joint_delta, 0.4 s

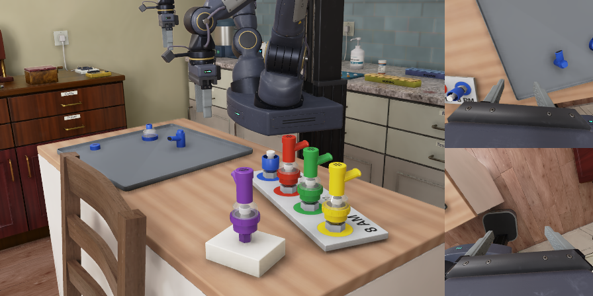R joints 11 -1 9 109 -21 72 4, 351 -294 237, 0 0 -100, 0 -100 0, 110. L joints 61 14 40 105 -33 59 -4, 369 417 137, 0 1 -100, 4 -100 -1, 62. Torso joints 535. Base. Camera 620 1621 421, -23 -93 -30, -97 25 -3

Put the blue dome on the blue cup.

L325566491503445519811500 B500500500
